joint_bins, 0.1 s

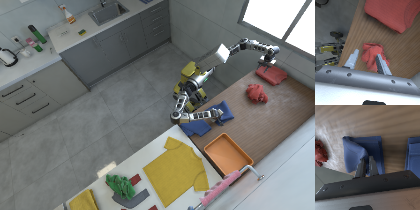R joints 121 69 -116 121 -65 63 59, 384 -194 77, 11 46 -88, -21 -86 -47, 12. L joints 124 61 -100 85 105 -111 -64, 435 376 202, 0 0 -100, 100 1 0, 51. Torso joints 240. Base. Camera 507 -866 1345, -43 29 -86, 73 67 -14

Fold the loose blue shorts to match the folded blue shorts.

125 135 127 130 126 125 122 15 128 128 128 128 128 128 128 118 128 128 128 128
